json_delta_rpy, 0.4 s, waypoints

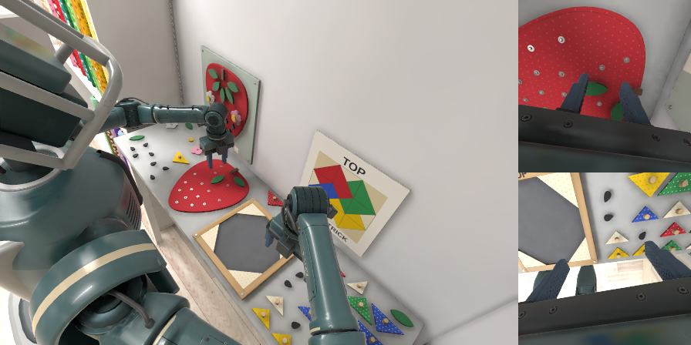R 369 -288 169, 1 0 -100, 8 -100 0, 110. L 487 172 67, 0 2 -100, 99 -14 0, 46. Base. Camera 79 -434 742, 52 49 -70, 75 -66 9

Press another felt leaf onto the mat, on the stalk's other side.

{"right": {"position": {"x": -0.1, "y": -0.4, "z": -0.4}}, "left": {"position": {"x": -15.6, "y": 99.0, "z": 0.0}, "rotation": {"roll": 3.2, "pitch": -0.1, "yaw": -31.9}, "grip": 0.67}, "base": {"forward": -0.1, "left": 0.0, "turn_left": 0.0}}
